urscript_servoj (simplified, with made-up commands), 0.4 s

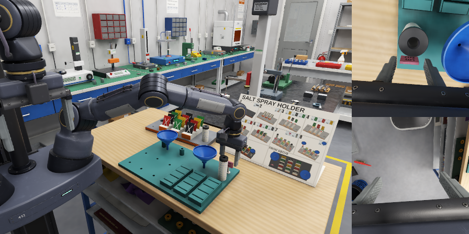R joints -44 19 -3 80 -14 93 42, 376 -29 381, 0 0 -100, 0 100 0, 110. L joints 15 61 -60 50 38 73 36, 520 574 74, 0 0 -100, -100 -1 0, 52. Torso joints 579. Base. Camera 869 -176 601, -60 70 -39, 76 65 0
right: servoj([-0.7696, 0.3384, -0.0583, 1.4046, -0.2443, 1.6312, 0.7267])
right: rq_move(0)
left: servoj([0.2606, 1.0563, -1.0514, 0.8645, 0.6560, 1.2713, 0.6348])
left: rq_move(134)
set_torso([0.579])
set_base([0.000, 0.000, 0.0000])

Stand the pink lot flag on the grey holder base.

left: servoj([0.2706, 1.0748, -1.0410, 0.8613, 0.6599, 1.2531, 0.6357])
left: rq_move(227)
set_base([0.000, 0.000, -0.0001])
